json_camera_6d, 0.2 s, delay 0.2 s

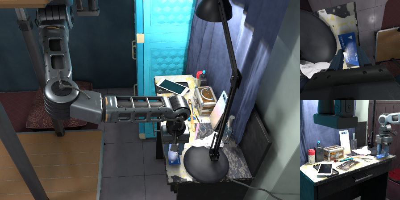R 89 193 1024, -1 73 68, -100 4 -5, 43. Camera 864, 1 -73 -68
{"arm": {"position": [0.089, 0.193, 1.024], "rotation": [0.065, 0.678, -0.732, -0.998, 0.037, -0.054], "gripper": 0.043}}

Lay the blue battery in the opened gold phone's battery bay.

{"arm": {"position": [0.088, 0.186, 1.019], "rotation": [0.063, 0.678, -0.732, -0.998, 0.036, -0.052], "gripper": 0.039}}
